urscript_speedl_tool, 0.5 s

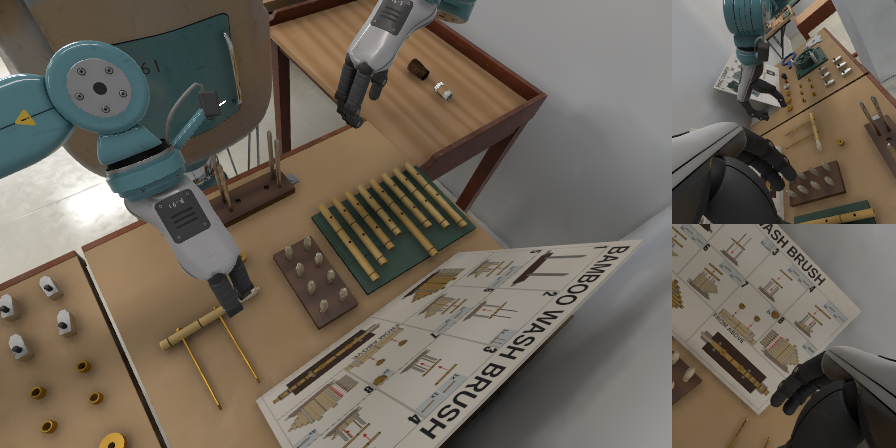R -96 406 182, 0 100 0, 61 0 -80, 44, tips 15 12 125, 24 70 125, 6 73 125. L 66 334 412, 0 100 0, 53 0 85, 46, tips 15 -12 125, 24 -72 125, 6 -73 125. Base. Camera 586, 7 84 54, 100 -9 0

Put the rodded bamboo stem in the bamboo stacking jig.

speedl(in_tool([-0.004, -0.066, 0.207, 0.00, 0.00, 0.00]), a=5) # right
rq_move(184) # right
set_thumb([0.000, 0.017, -0.001]) # right
set_index([0.000, -0.007, -0.001]) # right
set_middle([0.000, -0.006, -0.001]) # right
speedl(in_tool([0.000, 0.000, 0.000, 0.00, 0.00, 0.00]), a=5) # left
rq_move(165) # left
set_thumb([0.000, -0.008, -0.001]) # left
set_index([0.000, 0.006, -0.001]) # left
set_middle([0.000, 0.006, -0.001]) # left
set_base([0.000, 0.000, 0.000])
